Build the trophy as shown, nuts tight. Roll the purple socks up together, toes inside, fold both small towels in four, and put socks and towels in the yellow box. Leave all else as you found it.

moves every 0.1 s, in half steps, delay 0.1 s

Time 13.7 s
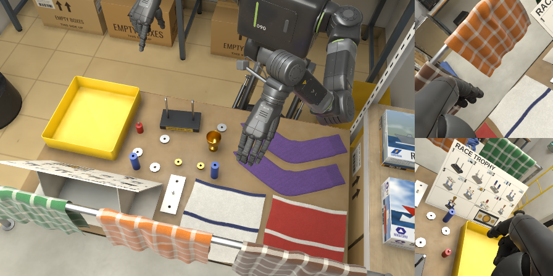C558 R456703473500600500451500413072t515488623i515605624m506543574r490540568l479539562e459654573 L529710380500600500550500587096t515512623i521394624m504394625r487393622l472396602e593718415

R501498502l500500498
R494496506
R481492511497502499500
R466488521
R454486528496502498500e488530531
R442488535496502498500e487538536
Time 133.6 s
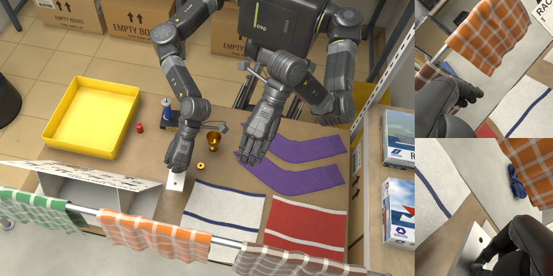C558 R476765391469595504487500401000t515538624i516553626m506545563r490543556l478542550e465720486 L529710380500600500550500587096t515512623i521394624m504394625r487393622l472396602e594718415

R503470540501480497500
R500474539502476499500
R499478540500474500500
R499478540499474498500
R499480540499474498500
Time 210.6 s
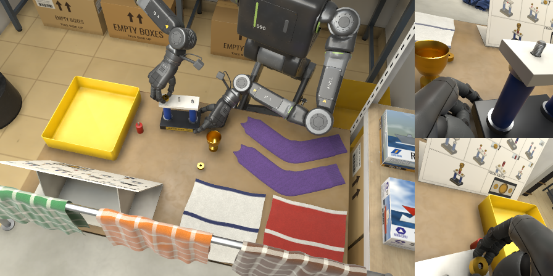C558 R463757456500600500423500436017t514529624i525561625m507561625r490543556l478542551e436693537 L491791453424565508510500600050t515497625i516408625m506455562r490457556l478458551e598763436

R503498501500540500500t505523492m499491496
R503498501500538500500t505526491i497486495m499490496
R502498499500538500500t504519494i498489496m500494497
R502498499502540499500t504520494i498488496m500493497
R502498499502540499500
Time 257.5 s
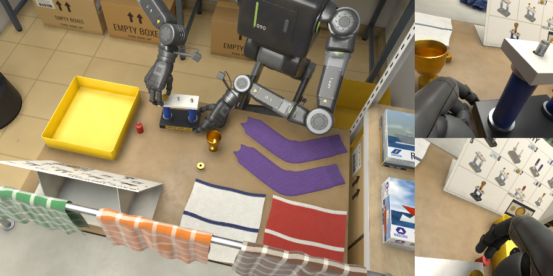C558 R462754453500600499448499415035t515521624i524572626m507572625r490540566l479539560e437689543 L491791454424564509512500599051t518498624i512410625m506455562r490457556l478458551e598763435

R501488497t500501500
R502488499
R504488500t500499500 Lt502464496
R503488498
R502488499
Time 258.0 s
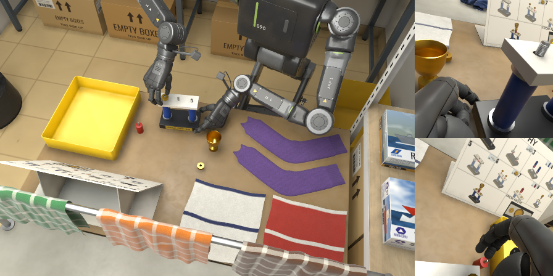C558 R461752453500600499448499415034t515522624i524572626m507572625r490540566l479539560e437688543 L491791453424564509512500599051t517498624i512410625m506455562r490457556l478458551e598763435

R502488499
R502490499 Lt501464496
R502492499
R503494501
hold
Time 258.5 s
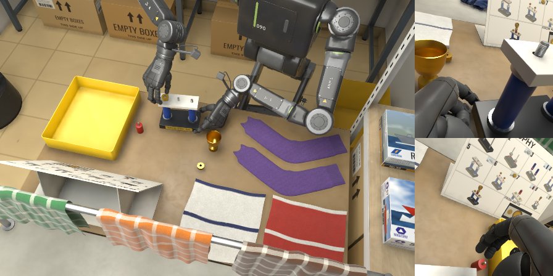C558 R461750452500600499448499415035t515522624i524572626m507572625r490540566l479539560e437687543 L491791453424564509511500599051t516498624i512410625m506455562r490457556l478458551e598763435

hold
Lt500464496i506535496
hold
R504498502500498500500t500501500i500499500m500499500
R503500505500492500500
R504500507500484500500
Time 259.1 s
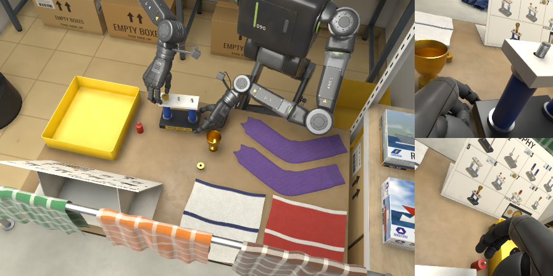C558 R461750452500600499448499414034t515522624i524571626m507572625r490540566l479539560e437687543 L491791453424564509511500599051t515498624i513410625m506455562r490457556l478458551e598763436

R504502511501474502500
R505502513501468502500e497506530 Lt499464496
R505504516501466502500e498506532
R504504514500464500500
R504504514500464500500
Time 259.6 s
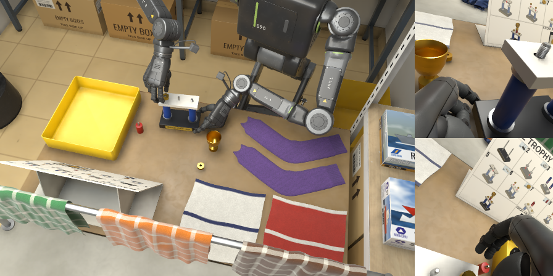C558 R462751455500600500468500405033t515523624i524571626m507571625r490540566l479539560e436689549 L491791453424564509511500599051t515498624i514410625m506455562r490457556l478458551e598763436

R504506514502466499500
R504510511503466501500
R504514507501466502500
R502518503500468500500
R502518503500472500500
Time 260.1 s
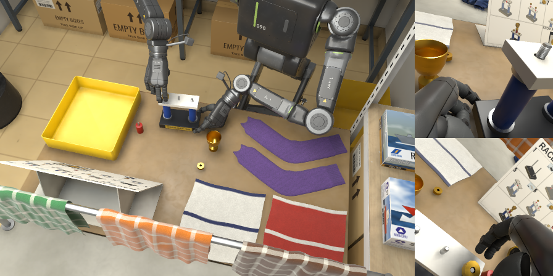C558 R462754457499600501498501400033t515523624i524571626m507571625r490540566l479539560e436692554 L491791453424564509511499599051t514498624i514410625m506455562r490457556l478458551e598763436

R501514502500478500500
R503510501500482500500
R503506501500488500500
R504504502500492500500
hold
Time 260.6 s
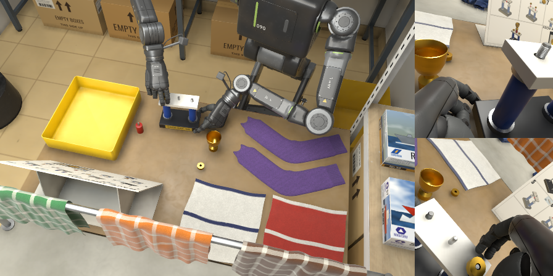C558 R462757457499600501516501401033t515523624i524571626m507571625r490540566l479539560e435694554 L491791453424564509511499599051t514498624i514410625m506455562r490457556l478458551e598763436

Ri500500499
hold
hold
R504500502499500498500
R504498502496500498500
R504498502495500499500
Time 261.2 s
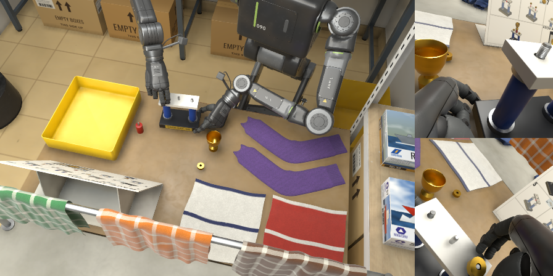C558 R462758457500600500518500402033t515523624i523571625m506571625r490540566l479539560e435695555 L491791453424564509511499599051t514498624i514410625m506455562r490457556l478458551e598763436

R504496502
R504496500i500500501
hold
hold
Lt499464496
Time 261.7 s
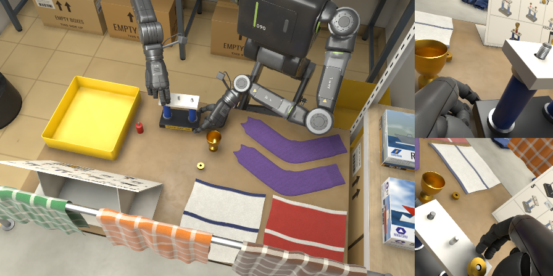C558 R462757457500600497518497402033t515523624i523571626m507571625r490540566l479539560e435695556 L491791453424564509511499599051t514498624i514410625m506455562r490457556l478458551e598763436

hold
R504496502
R505496504
R503496505
R503496505
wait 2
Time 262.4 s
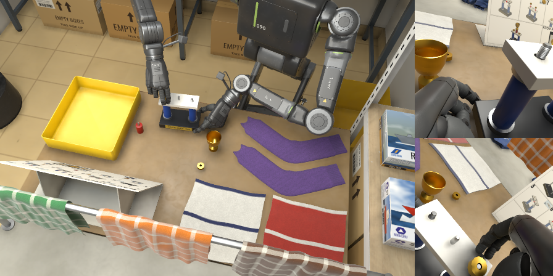C558 R462757458500600497518497402033t515523624i523571626m507571625r490540566l479539560e435696556 L491791453424564509511499599051t514498624i514410625m506455562r490457556l478458551e598763436

hold
hold
R504500502
Re501494502
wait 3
Rt500503500i500496500m500497500
Rt500505500i500494500m500495500
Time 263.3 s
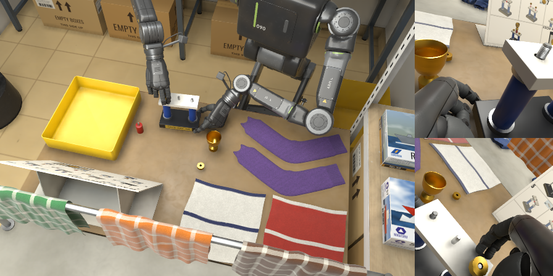C558 R462757458501600497518497402033t515523624i523571626m507571625r490540566l479539560e435695557 L491791453424564509511499599051t514498624i514410625m506455562r490457556l478458551e598763435

Ri500494500m500495500
Rt500504500i500493500m500495500
Rt500504500i500493500m500495500
Rt500499500i500498499m500495500
Ri500499499m500495500
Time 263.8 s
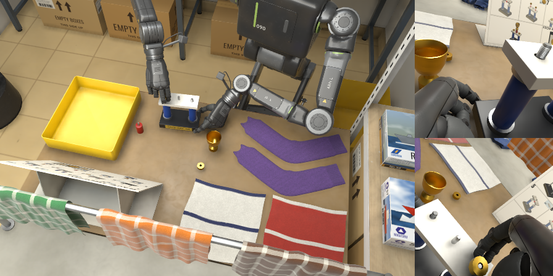C558 R462757458500600497518497402021t515527625i524563626m507564625r490540566l479539560e435695557 L491791453424564509511499599051t514498624i514410625m506455562r490457556l478458551e598763435

Rt500508498i499494498m500497498
Rt501521494i498488497m499494496r500500498l500500498
Rt502528491i498485496m499490495r500500497
Rt502524492i498486496m499490496r500500497l501500497
Ri498486495r500500497
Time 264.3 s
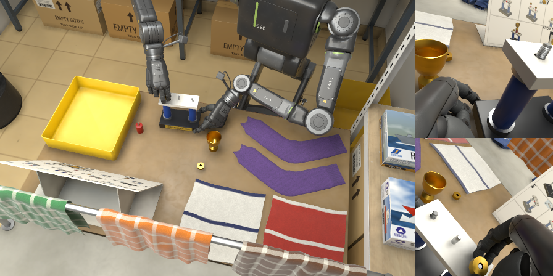C558 R462757458501600497518497402017t515529624i524561626m506561625r490540564l479539558e435695557 L491791453424564509511499599051t514498624i514410625m506455562r490457556l478458551e598763435

Rt502526490i497485494m500489495r500500497l501501497
Rt502529488i497483493m500488494r500500497
Rt503532487i496482493m500487494r500500497l500500498
Rr500501497l500500498
R503496501500500500500l500500498
R503496501498504501500i497481493r500501498l500501498 Lt498464496
R503496501498508501500
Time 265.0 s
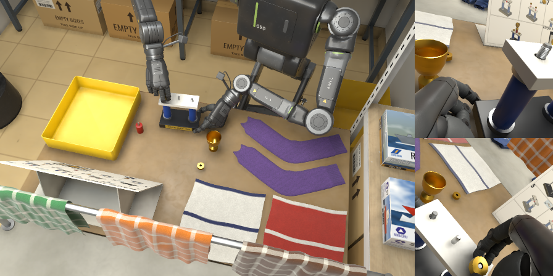C558 R462757458501600497518497402016t516530624i524561626m506561625r490541558l479540553e435695557 L491791453424564509511499599051t514498624i514410625m506455562r490457556l478458551e598763435

R503496501500512500500t502528489i497483494m500489495r499501498l500501498
R503496501500514500500t502531487i495482493m499488494
R504498500500516500500r500501499l500501499
R503498501500516500500r500502500
R503496501500514500500t504524491i497485494m500491496r500502499
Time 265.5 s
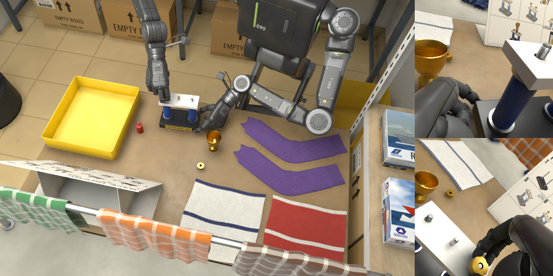C558 R462757458500600497507497400015t514530624i524561626m505560625r490542556l478541551e435695557 L491791453424564509511499599051t514498624i514410625m506455562r490457556l478458551e598763435

R501496502501512502500t505523492m501491496
R501496502501510502500t506526490i497483493m501489495
Rt506530488i496482493m500488494
R503498501500504500500t507531487m499487494
hold
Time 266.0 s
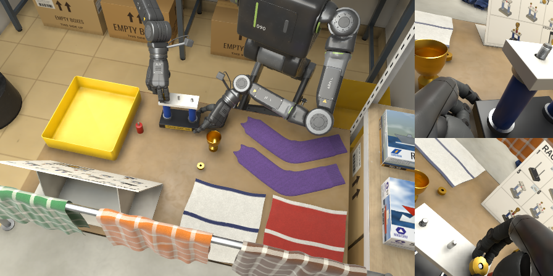C558 R462757458500600497498497400015t513530624i525560626m506561625r490544555l478542551e435695556 L491791453424564509511499599050t514498624i514410625m506455562r490457556l478458551e598763435

Ri496481492
hold
hold
R501496502500504500500
R501496502500506500500
R502496499498510501500
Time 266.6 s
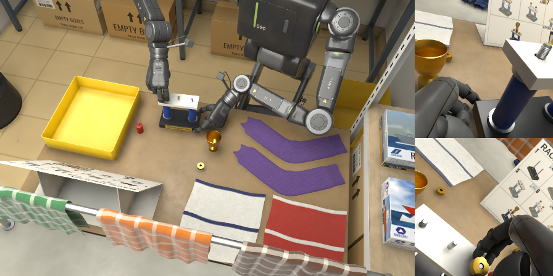C558 R462757458500600497496497400015t512530624i524560626m505561625r490544555l478542551e435695556 L491791453424564509511499599050t514498624i514409625m506455562r490457556l478458551e598763435

R502496499499514503500t509531487
R503496501501516502500
R501496502500518500500
R500496500500516500500
R500496500500514500500t511531487
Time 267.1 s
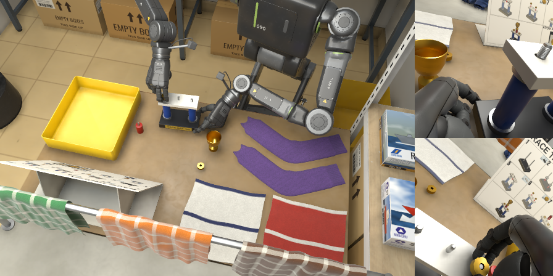C558 R463757458500600497484497401015t511531624i524560626m505561625r490544555l478542551e435695555 L490791453424564509511499599050t514498624i514409625m506455562r490457556l478458551e598763435

R503496501501512502500
R501496502501510502500
Rt513531486
R500498500500504500500
hold
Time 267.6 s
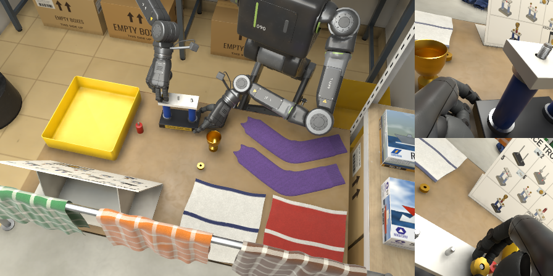C558 R463757458499600497478497403014t511531624i525559625m505561625r490544555l478542551e435694554 L490791453424564509511499599050t514498624i514409625m506455562r490457556l478458551e598763435

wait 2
R501496502500504500500t513531487i496481492m500485493
R501496502500508500500
R501496502500512500500
R500496500500514500500e500490493
R503496501501514502500t513531486i494481491
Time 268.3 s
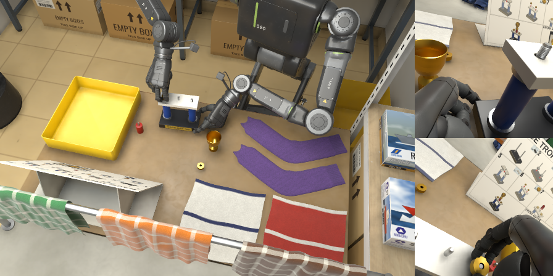C558 R463757458500600497473497404014t513531624i526559625m506561625r490544555l478542551e435695553 L490791453424564509511499599050t514498624i514409625m506455562r490457556l478458551e598763435

R503498501499514503500
R503498501498512501500
R500496500500510500500t515532486i493481491
hold
hold
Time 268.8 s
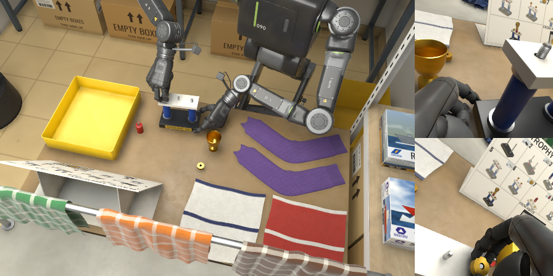C558 R463758458499600497465496406014t512530624i526558625m506562625r490544555l478542551e435693551 L490791453424564509511499599050t514498624i514409625m506455562r490457556l478458551e598763436

R501498502i498480492m500488494
Ri500481493
hold
Rt506517495i498490497m499495498
Rt499500500i498499500m499500500
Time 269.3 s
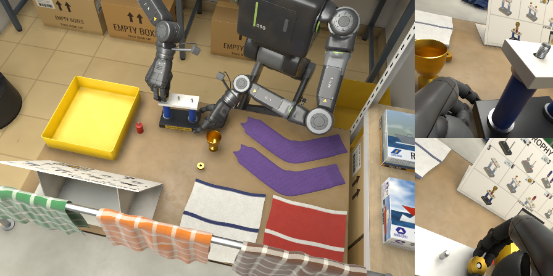C558 R462757458499600497464497407016t517529624i524561626m506559624r490544555l478542551e435693551 L491791453424564509511499599050t514498624i514409625m506455562r490457556l478458551e598763435

Rt499499500i498500500m500501500
Rt500499500i498501500m500502500
Rt501499500i499502500m500502500
Rt501498499i499503499m500503500
Rt501494499i500509499m500509500r500498504l500499503
Rt501491500i501514499m500511501r500499503
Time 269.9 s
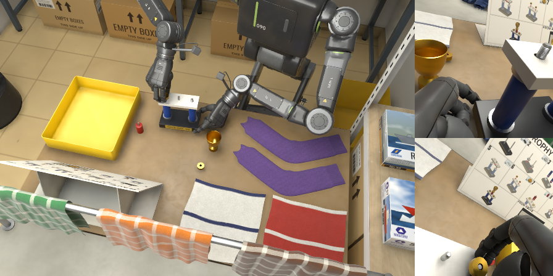C558 R462757458499600497463497407022t515525624i521564626m506562625r490544555l478542551e435693551 L491791453424564509511499599050t514498624i514409625m506455562r490457556l478458551e598763436

Rt500494501i502509500r500498506l501498506
Rt500498500i502503500r500499503l500499503
Rt500501500m501502500l500500503
Rr500498503l500500502
hold
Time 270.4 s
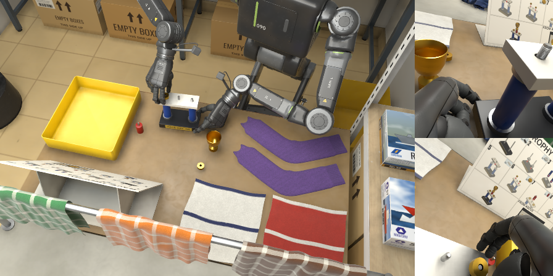C558 R462758458499600497463497407040t515519624i524575625m506574625r490541561l478540557e435693551 L491791453424564509511499599050t514498624i514409625m506455562r490457556l478458551e598763436

Rr500499503
Rr500500502l501500501
hold
Rr500501501
R503496501r500501501l500499501 Lt499473498i503527498
R503488501 Lt499491501i501509501
R503478501 Lt500501500i500499500
R505464501 Lt500501500i500499500
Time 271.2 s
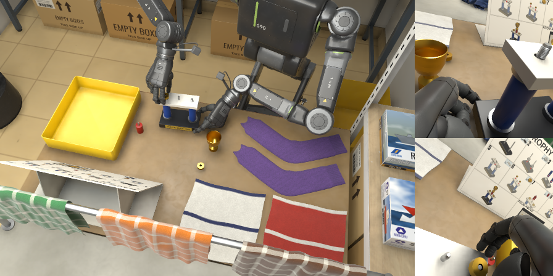C558 R462757458499600497463497407040t515519624i524575625m507574625r490540566l479539559e435693551 L491791453424564509511499599051t514498624i514409625m506455562r490457556l478458551e598763436

R506456499 Lt500502500i500499500
R512456488500494500500 Lt500502500i500499500
R518462475500486500500 Lt500506500i500496500m500501502r500501501l500501501
R530476456500476500500 Lt501504500i501495500m500501506r500500503l500501504
R539490444500468500500e508480447 Lr500502506l500501503
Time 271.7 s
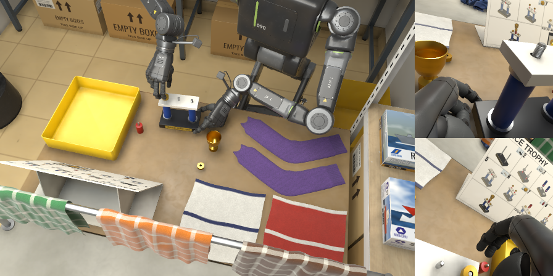C558 R464748456499600497467497406040t515519624i524575625m507574625r490540566l478539560e436690550 L491790454424564509511500599057t514502624i514404625m506455563r490457556l478459551e598763436

R545498436500464500500e510480436 Li501500500m500500506r500501503l501501505
R544500434500464500500 Lm500500506r500503504l501501504
R545500436500464500500 Lr500502504l501501504
R544498437500464500500 Lm500500503
R544496437497464499500 Lr500500502
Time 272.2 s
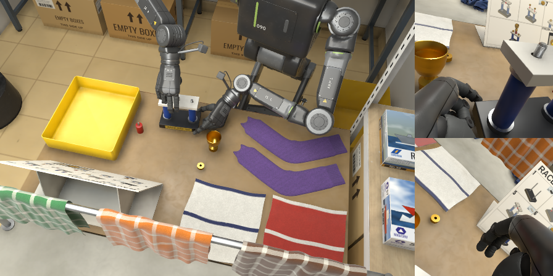C558 R474747441500600498496498400040t515519624i524575625m507574625r490540566l478539560e438686535 L491790453424564508511500599060t515505624i515402625m506456573r490460563l479461558e598763435

R544498437497464499500 Lr500499501l500500501
R546500437499464498500 Lr500499501
R546500437500464500500e524506432
R545502438498464501500 Lr500500501
R540506441498466501500
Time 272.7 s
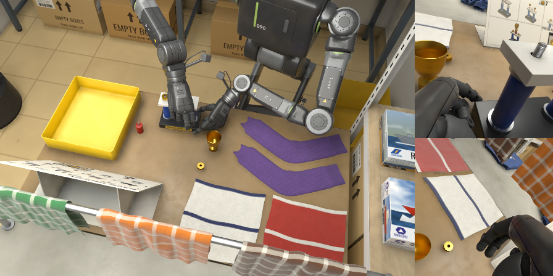C558 R484748425501600498527497404040t515519624i524575625m507574625r490540566l478539560e443687518 L491790453424564508511500599060t515505624i515402625m506456574r490460565l479461560e598763435

R536518448499468498500
R531528454500472500500
R522542463498476501500
R518552471498478501500
R513564478500482500500
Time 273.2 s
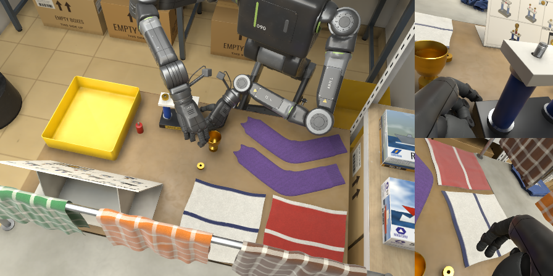C558 R492753412502600498551497414040t515519624i524575625m507574625r490540566l478539560e449696504 L491791453424564508511500599060t515505624i515402625m506456574r490460566l479461560e598763436

R509572483500484500500e515550475
R506578487498486501500e514552477
R506576490498486501500e515552482
R505570492e512548488
R502560496499496498500e509540492
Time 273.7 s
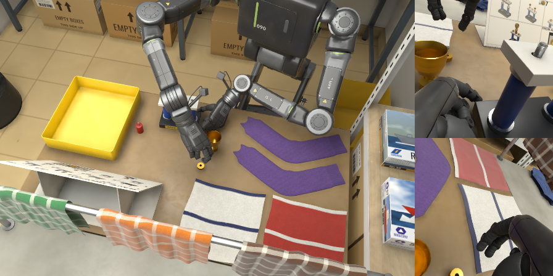C558 R494772407502600498563497423040t515519624i524575625m507574625r490540566l478539560e453709497 L491791453424564509511500599060t515505624i515402625m506456574r490460566l479461560e598763436

R502552499
R501540502
R501528502
R501516502
hold
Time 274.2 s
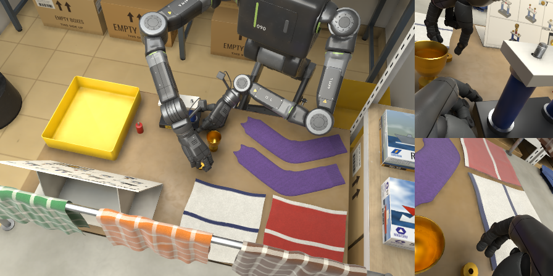C558 R494784406503600498565497424040t515519624i524575625m507574625r490540566l478539560e454717496 L491790453424564508511500599060t515505624i515402625m506456574r490460566l479461560e598763435

hold
R501498502
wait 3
R503500501 Lt500497500i500504500
R503504501 Lt500495500i500506500
R501510502 Li500506500
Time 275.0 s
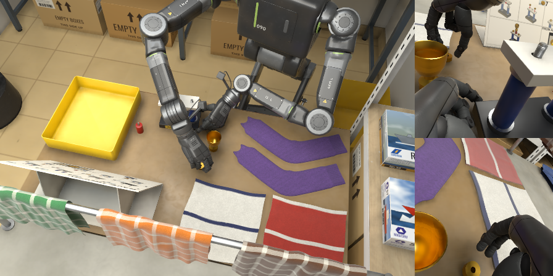C558 R494786406503600498564497424040t515519624i524575625m507574625r490540566l478539560e455718496 L491790453424564509511500599057t515503624i515405625m506456574r490460566l479461560e598763435

R500514500 Lt500496500i500506500
R500516500 Lt500495500i500501500
R501514502 Lt500493501i500508501
R501510502 Lt501481500i501521500m500500498r500500498l500500498
R500508500 Lt502468498i503534497m500500497r500500497l501500497
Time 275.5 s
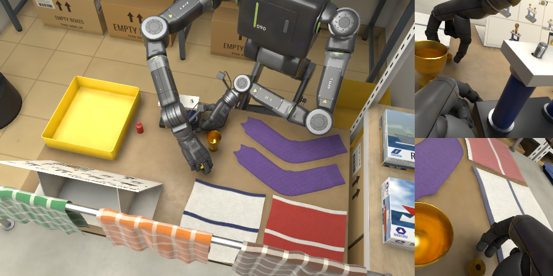C558 R494790406503600498564497424040t515519624i524575625m507574625r490540566l478539560e455720496 L491790453424564508511500599052t515499625i515408625m506456574r490460566l479461560e598763435

R502506499 Lt502465497i503536496m500500497r500500497
R503504501 Lt502465496i503537495m500500497r500500497l501499497
Lm500500497r500500497
Lm500500497r500500497l500500498
R501498502 Lm500500497r500500497l500500498
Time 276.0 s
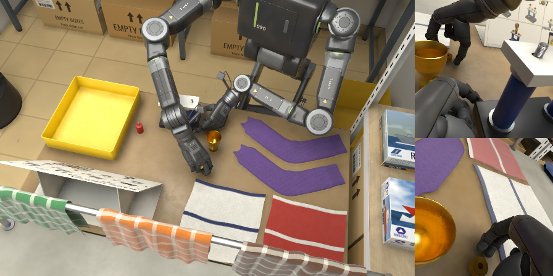C558 R494791406503600498564497424040t515519624i524575625m507574625r490540566l478539560e456722496 L491791453424564509511500599050t515498625i515409625m506456569r490460561l479460555e598763435

hold
Lm500500497r500499497l500499498
hold
hold
R501498502 Lm500499498r499499499l500499499
L499498503
hold
Lr500498499l500500499
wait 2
Rt500505500i500495500m500495500 L501498502
hold
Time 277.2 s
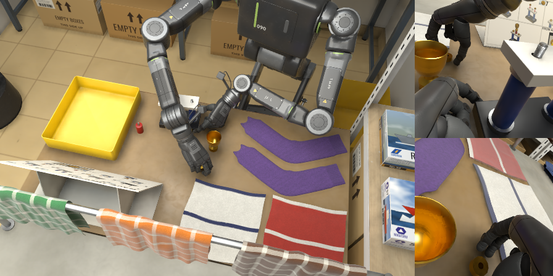C558 R494791406503600498564497424040t515519624i524575625m507574625r490540566l478539560e456722496 L491791453424564509511500599050t515497624i515409625m506455563r490457556l478459551e598763436

Ri500495500m500495500
Rt500504500i500495500m500495500
Ri500495500m500495500
Rt499504500i500495500m500495500
Rt499504500i500495500m500495500
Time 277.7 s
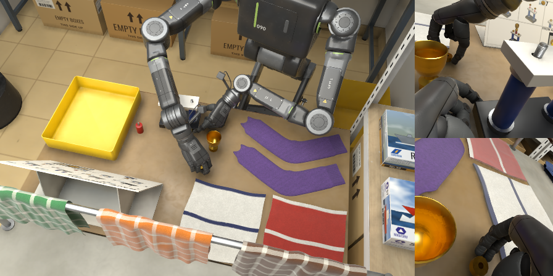C558 R494791406503600498564497424025t516526624i524566625m507566625r490540566l478539560e456722496 L491791453424564509511500599050t515497624i515409625m506455563r490457556l478459551e598763436

Rt500504500i500495500m500495500
Rt500499500i500495500m500499500
R499498503t501506498i500498499m499497498
Rt501515496i499496498m499494497r500500497l501501498
Rt502518495i499495498m499493497
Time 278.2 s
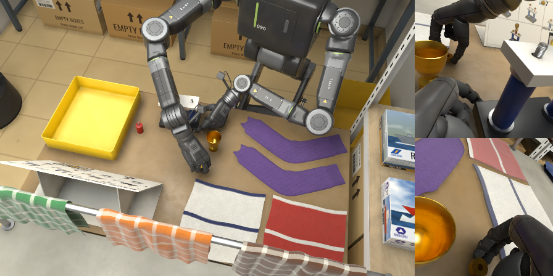C558 R494791406503600498564497424020t515527625i524561626m507562625r490540566l478539560e456722496 L491791453424564509511500599050t515497624i515409625m506455563r490457556l478459551e598763436

Rt501515496r500500497l501500497
Ri499493498m500492497r500500497l500500498
Rt501514496r500500497l500500498
Rt501515496i498492498r500500497l500500498
hold
